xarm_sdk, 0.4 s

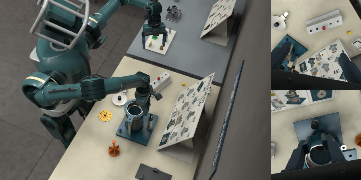R 455 17 1069, 18 0 -98, 2 -100 0, 41. L 361 354 1167, 15 -21 -97, 83 56 0, 100. Base. Camera 680 -784 2294, -21 57 -79, 92 38 3
right.set_servo_cartesian([455.1, 16.8, 1069.0, 180.0, -10.4, 1.2])
right.set_gripper_position(317)
left.set_servo_cartesian([360.8, 354.3, 1166.7, 179.7, 14.9, 123.7])
left.set_gripper_position(772)
base.move(0.0, 0.0, 0.0)

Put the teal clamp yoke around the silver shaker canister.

right.set_servo_cartesian([455.2, 16.8, 1031.0, 179.9, -10.3, 1.2])
right.set_gripper_position(241)
left.set_servo_cartesian([360.8, 354.4, 1166.6, 179.7, 14.9, 123.7])
